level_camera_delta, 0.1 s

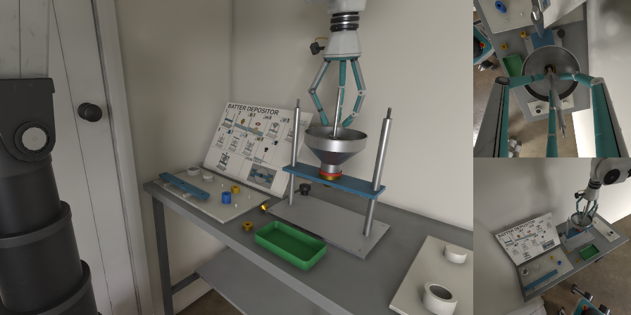R 250 125 663, 6 100 6, 100 -6 5, 37, tips 0 -26 199, 22 12 199, -21 12 200. Base. Camera 402, 0 32 95, 100 0 0

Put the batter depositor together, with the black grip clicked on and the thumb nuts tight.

R500500500500500500507t500497500i503502500m496502500 B500500500
